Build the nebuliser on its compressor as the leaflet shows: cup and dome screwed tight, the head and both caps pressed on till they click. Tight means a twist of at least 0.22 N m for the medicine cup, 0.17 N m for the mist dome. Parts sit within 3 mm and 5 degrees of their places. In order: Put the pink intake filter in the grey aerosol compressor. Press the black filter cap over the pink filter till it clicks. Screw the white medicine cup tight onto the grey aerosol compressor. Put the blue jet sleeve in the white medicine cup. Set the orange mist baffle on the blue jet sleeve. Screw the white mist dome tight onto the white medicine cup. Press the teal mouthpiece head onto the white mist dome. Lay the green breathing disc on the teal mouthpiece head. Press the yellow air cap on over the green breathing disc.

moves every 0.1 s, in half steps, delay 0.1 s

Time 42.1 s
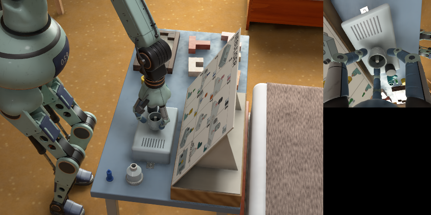C544 R490785531500600500445501583053t500466646i530517646m470517646e446657570

R500500500502500501500t500505500i496498500m504498500
R500500500502498501500t500509500m508496500
R500500500500498500500t500504500i496498500m503498500
R500500500498506499500t500504500i496497500m504498500
R500500500500542500500t500499500m499500500
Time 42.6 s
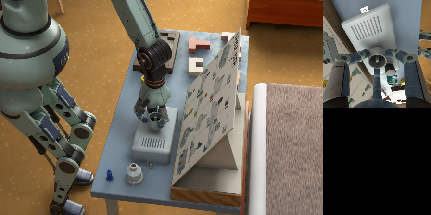C544 R490785531500600500445500584042t500471646i525515646m474515646e446657570

R500500500500580500500t500505499i494496498m507496498
R498500499500600500500t500519492i477488488m523486488
R500500500500602500500t500530484i464481476m535479476
R500500500499604502500t500530483i463481474m536478474
R500498500499604502500t500527486i465482477m534480477
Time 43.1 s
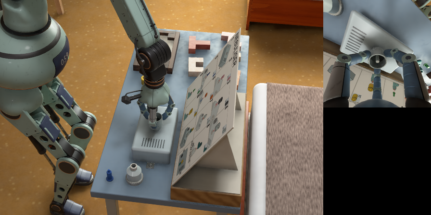C544 R490785531500600500529500596036t500475645i524512645m477514645e446658570

R500498500500602500500t500526487m533480478
R500498500500602500500t500525487i466483478
R502498501500604500500m532480479
R503498500500604500500
R501498498499602502500
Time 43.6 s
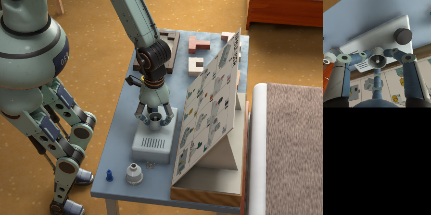C544 R489785531500600500595500530037t500475645i524512645m477514645e446658570

R501498498499604502500i466484479
R501498498500602500500
R501498498500602500500
R501498498500604500500
R501498498500604500500
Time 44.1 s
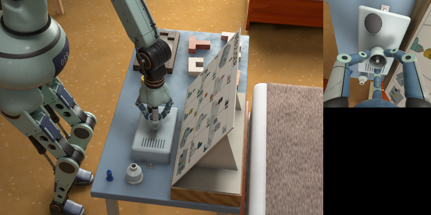C544 R490785532500600500578500438037t500475645i524512645m477514645e446658570

R500498497499602502500
R500498497499604502500
R500498497500602500500i466485479m531481480
R500498497500604500500
R500498497500602500500
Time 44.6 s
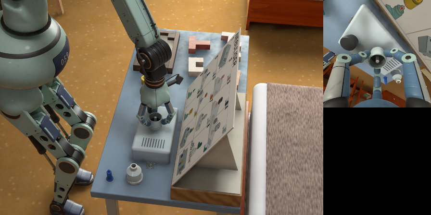C544 R490785532500600500493500400037t500475645i524512645m477514645e446658570

R500498497499604502500
R498498496499602502500
R498498496500604500500
R497498497500602500500i466486479m533482479
R498498499500602500500
